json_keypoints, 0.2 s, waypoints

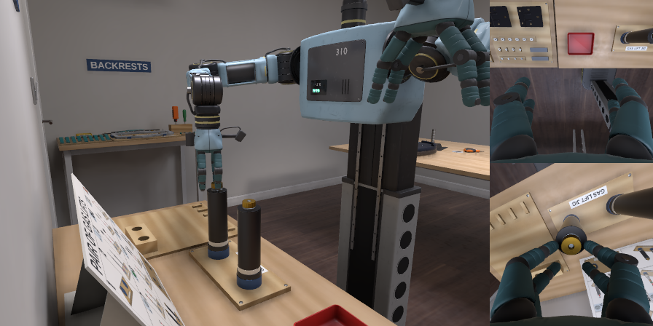R 437 -78 201, 0 0 -100, 35 94 0, 34, tips 19 -25 131, 19 25 131, -19 25 131, -19 -25 131. L 321 372 412, 0 0 -100, 0 -100 0, 112, tips 19 66 131, 19 -66 131, -19 -66 131, -19 66 131. Base. Camera 758 632 416, -50 -84 -21, -86 51 0
{"right": {"points": [437.7, -78.0, 321.4, 427.8, -104.0, 201.5, 446.9, -53.0, 201.2], "thumb": [18.5, -25.4, 130.6], "index": [18.6, 25.3, 130.9], "middle": [-18.6, 24.5, 131.0], "ring": [-18.6, -24.8, 131.2]}, "left": {"points": [321.0, 371.6, 532.0, 320.7, 305.7, 412.0, 320.8, 437.4, 411.9], "thumb": [18.6, 66.1, 131.1], "index": [18.6, -66.1, 131.0], "middle": [-18.6, -66.1, 131.0], "ring": [-18.6, 66.1, 131.0]}, "base": [0.0, 0.0, 0.000]}

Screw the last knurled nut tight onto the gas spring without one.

{"right": {"points": [438.0, -66.6, 320.9, 446.4, -92.0, 200.8, 428.8, -40.7, 201.0], "thumb": [18.5, -25.3, 130.6], "index": [18.6, 25.1, 130.9], "middle": [-18.6, 24.6, 130.9], "ring": [-18.6, -24.8, 131.1]}, "left": {"points": [320.9, 371.7, 532.0, 320.6, 305.6, 412.1, 320.7, 437.3, 411.9]}}
